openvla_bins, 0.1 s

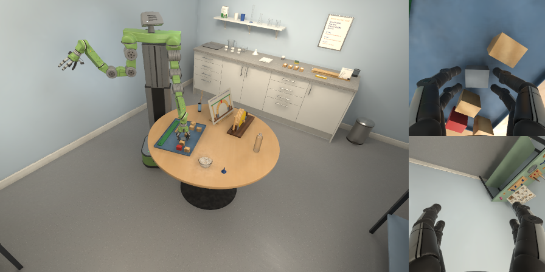R -1192 -595 1926, -69 69 20, 2 30 -95, 126, tips 18 -74 147, 18 74 147, -18 74 147, -18 -74 147. L -198 22 2083, -6 79 61, 98 -5 17, 57, tips 18 36 146, 18 -37 147, -18 -37 147, -18 36 146. Base. Camera 1332, 6 -79 -61

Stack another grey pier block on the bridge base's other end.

128 128 128 128 128 128 255 128 128 128 128 128 128 128 128 128 128 128 128 128 128 128 128 128 128 116 128 128 128 128 128 128 128 128 128 128 128 128 128 128 128
